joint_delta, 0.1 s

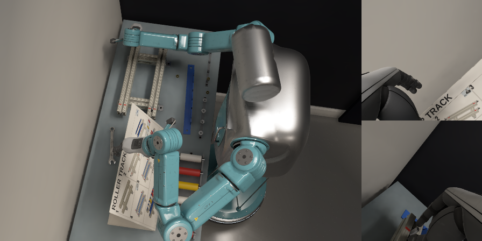R joints 47 18 -20 68 -16 -107 91, 557 -406 873, 0 -8 -100, -1 -100 8, 8, tips 15 30 124, 15 64 126, 7 43 72. L joints 71 49 -32 134 64 -115 59, 419 236 1142, 0 0 -100, -100 0 0, 96, tips 15 12 123, 21 -106 124, 4 -106 125. Torso joints 328. Base. Camera 262 657 2365, 2 -42 -91, -99 -14 4

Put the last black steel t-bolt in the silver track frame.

R500500500499500500500501t500499500i500500500m499501502 B500500500
